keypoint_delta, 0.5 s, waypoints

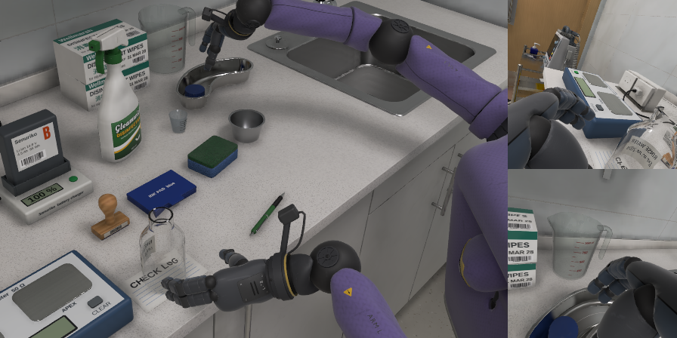R -74 610 1230, -41 91 -3, -9 -1 100, 69, tips 17 -2 105, 26 82 106, 7 82 106. L -48 651 614, -61 47 63, 72 0 70, 83, tips 17 11 104, 26 -92 107, 7 -92 107. Camera 735, 3 60 80, 100 -5 0

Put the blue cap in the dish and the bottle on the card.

R506484497502500496501501505t500500500i500500500m500500500 L507488491501501500500501500i500500500m500500500
